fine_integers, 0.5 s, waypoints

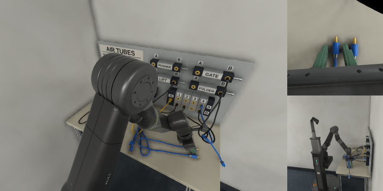R -202 -503 815, -44 -17 -88, -37 93 0, 32. Base. Head -63 37. Camera -132 -80 1417, 36 -71 -60, -89 -45 0
-20173,-50252,81535,5048,-26117,1199,3233,0,0,0,-11005,6475

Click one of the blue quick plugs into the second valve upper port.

-19978,-50302,82633,5062,-26106,1208,38,-1,-12,-1,-10981,6479
